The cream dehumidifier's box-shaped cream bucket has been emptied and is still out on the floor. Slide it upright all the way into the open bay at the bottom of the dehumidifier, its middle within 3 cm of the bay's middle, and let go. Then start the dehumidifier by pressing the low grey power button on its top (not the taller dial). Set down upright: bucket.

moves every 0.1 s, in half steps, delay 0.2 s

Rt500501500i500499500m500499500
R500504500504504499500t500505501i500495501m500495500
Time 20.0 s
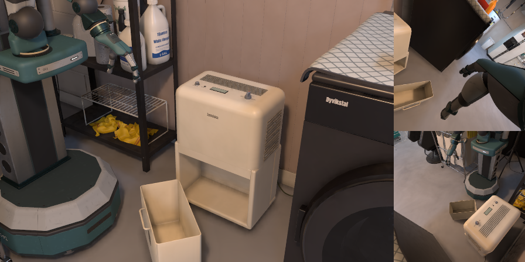C530 R439629559500600501583500444096t515488623i521606624m504606625e358518608

R502510499508512499500t500504501i500494501
R502518499515520499500t500506501i500494501m500495500
R502526499518526498500m500495500
R502530499520530497500t500511502i500495501m500497500
R503530497520530497500t500501500i500500499m500499500
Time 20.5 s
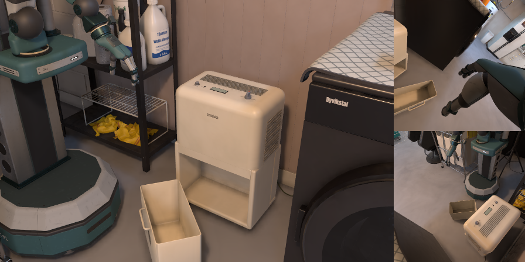C530 R440632559502599510575505434089t515495624i521598626m504600625e361519606

R501532497520530497500t500510501i500494501m500497500
R502532499521532499500t500498500i500501500m500499500
R502534499521532499500t500497499i500502500
R502536499518532498500i500503499
R502536499518532498500
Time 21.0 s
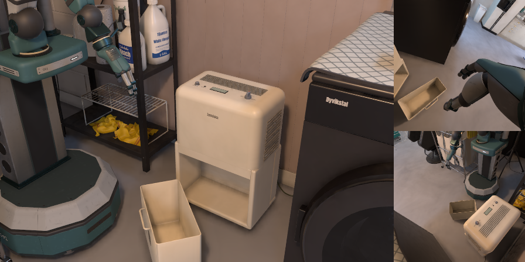C530 R441641560510596528553518417082t515499625i521596626m504597625e368521601

R503536501519532500500
R503538501519532500500
R500538500517532500500
R500538500517532500500
R501540502517532500500
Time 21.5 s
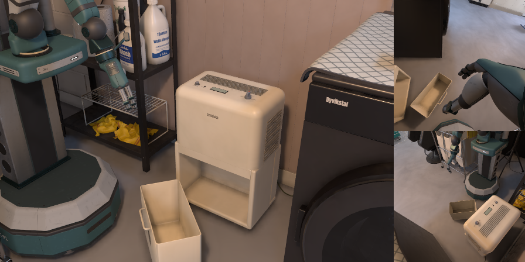C530 R442650561521590539527533410086t515496624i521597625m504597625e376524595

R501542502515532501500
R501542502515532501500
R503542501515534501500
R503542501515534501500
R501544502516534503500
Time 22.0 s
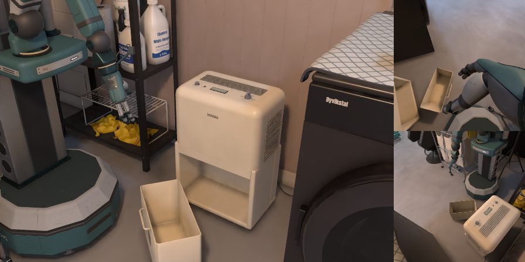C530 R443661561533583544499547412086t515496624i521597625m504597625e385529590

R501544502514534504500
R501544502514534504500
R501544502512534504500
R501546502512534504500
R501546502512534504500
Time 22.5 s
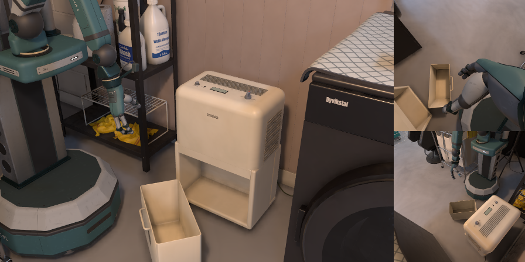C530 R444673562545579542471558423086t515496624i521597625m504597625e393536585

R501544504510534505500
R501544504510534505500
R501544504511536507500
R501544504511536507500
R501544504509536507500
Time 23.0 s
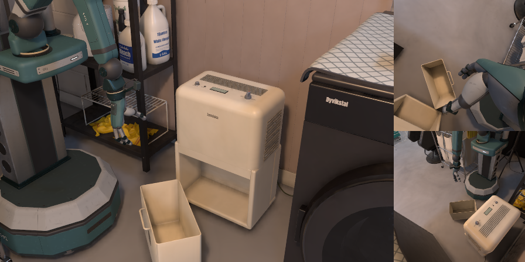C530 R445685563553577535446563443086t515496624i521597625m504597625e402545581

R501544504509534507500
R501540504507532508500
R501534504505530507500
R501528502504524505500
R501520502504518505500
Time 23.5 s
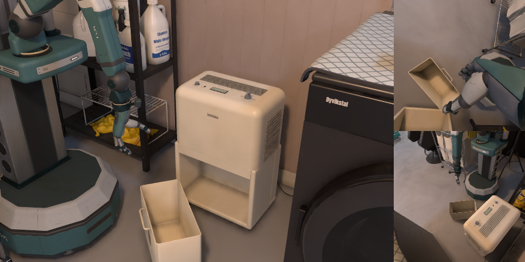C530 R445696564557579523428561467086t515496624i521597625m504597625e409554579

R501512502501510504500
hold
R500502500500502500500
hold
hold
